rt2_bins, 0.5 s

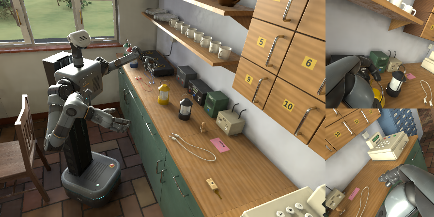R 530 -312 1257, 32 85 -42, 89 -42 -16, 96, tips 17 -13 122, 29 106 124, 6 107 125, -18 107 121. L 387 435 1182, 44 -69 -57, -88 -46 -12, 39, tips 17 -3 124, 27 -75 110, 6 -44 75, -13 -40 67. Base. Camera 967 -1030 1892, -25 79 -57, 94 35 7

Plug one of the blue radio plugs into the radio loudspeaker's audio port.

0 128 128 128 128 128 128 0 128 128 128 128 128 128 128 128 128 128 128 128 95 191 72 146 148 179 209 128 113 117 127 132 128 128 128 128 128 128 128 128 128 128
